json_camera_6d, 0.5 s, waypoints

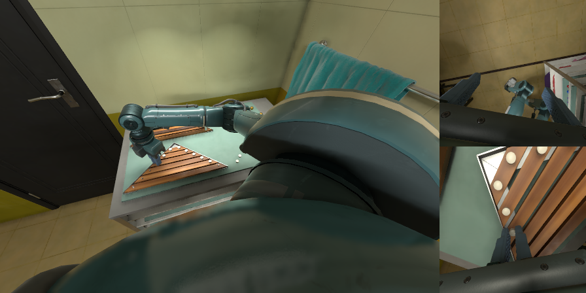R -247 57 573, 0 67 74, 86 38 -34, 11. L -486 359 34, -1 66 75, 13 -74 66, 110. Base. Head -51 48. Camera 502, 0 -67 -75
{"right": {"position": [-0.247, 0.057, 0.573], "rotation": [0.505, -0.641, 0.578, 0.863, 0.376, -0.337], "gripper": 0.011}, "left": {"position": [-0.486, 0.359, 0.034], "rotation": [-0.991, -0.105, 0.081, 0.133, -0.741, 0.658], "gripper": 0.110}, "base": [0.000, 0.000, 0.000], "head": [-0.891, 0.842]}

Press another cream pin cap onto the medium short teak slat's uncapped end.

{"right": {"position": [-0.247, 0.057, 0.573], "rotation": [0.505, -0.641, 0.578, 0.863, 0.378, -0.334], "gripper": 0.021}, "left": {"position": [-0.486, 0.359, 0.033], "rotation": [-0.991, -0.106, 0.081, 0.133, -0.742, 0.657], "gripper": 0.110}, "base": [0.000, 0.000, 0.000], "head": [-0.891, 0.842]}
